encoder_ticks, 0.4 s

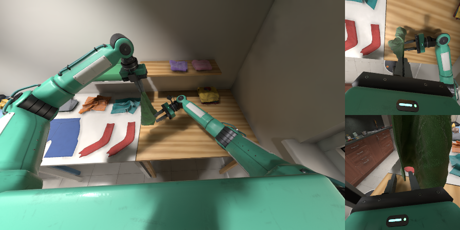R joints 45 7 -50 52 111 -81 -95, 597 82 171, -41 87 -29, 90 43 0, 34. L joints 77 33 -65 96 84 -101 60, 614 134 405, 1 -14 -99, 0 -99 14, 2. Torso joints 808. Base. Head -3 52. Camera 133 -3 792, 62 -3 -79, -5 -100 0
2562,2128,1475,2644,3311,1124,967,34,2925,2424,1310,3141,3004,893,2732,2,808,0,0,2048,2015,2635

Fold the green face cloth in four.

2559,2123,1474,2647,3308,1130,970,31,2924,2424,1310,3141,3004,894,2731,1,808,0,0,2048,2015,2635
